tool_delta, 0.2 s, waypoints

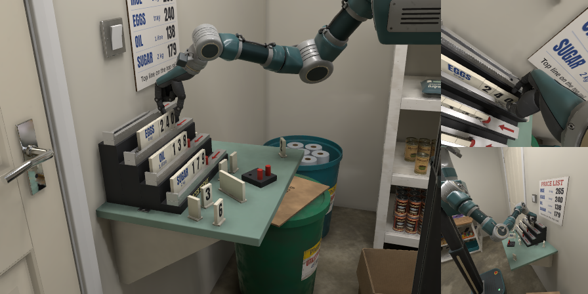R -152 350 1150, -5 100 4, -92 -6 39, 14, tips 15 26 124, 16 67 126, 7 44 69, -10 41 62, -21 40 55. Base. Camera 1331, -1 37 93, 100 4 0

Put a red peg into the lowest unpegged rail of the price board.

R499499469501501500501t500499500i500500500m499500502r500500502l500500502 B500500500
